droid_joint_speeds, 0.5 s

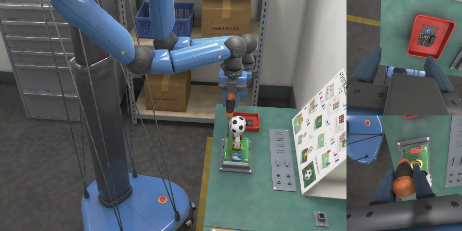R joints -51 33 67 0 -100 105, 419 210 205, -1 0 -100, 80 60 -1, 33. L joints 36 -5 103 0 -98 0, 341 407 116, 1 0 -100, 59 -81 0, 84. Torso joints 832. Base. Camera 1123 -775 1045, -57 56 -60, 72 70 -3

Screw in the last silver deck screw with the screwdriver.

[0.01, 0.00, -0.01, 0.00, 0.00, 1.14, 1.00, 0.00, 0.00, 0.00, 0.00, 0.00, 0.00, 0.11, 0.000, 0.000, 0.000, 0.000]
